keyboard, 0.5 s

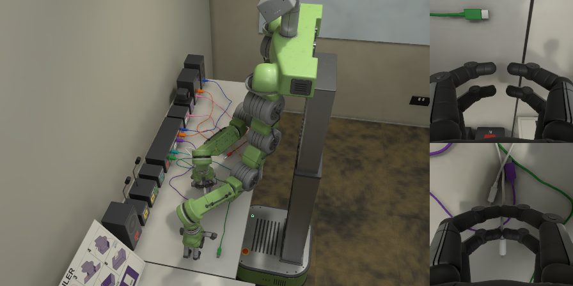R -104 1339 1114, -3 97 25, 100 1 10, 0, tips 18 -5 131, 18 5 132, -18 8 131, -18 -7 131. L -129 1324 768, 0 100 0, -23 0 -97, 13, tips 19 15 130, 18 -15 131, -18 -15 130, -18 15 131. Base. Camera 2249, -3 70 72, 100 4 0

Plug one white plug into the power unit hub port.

R> d4 r17 w114 e24 thumb 0 3 -3 index 0 -4 -5 middle 0 -3 -4 ring 0 4 -4
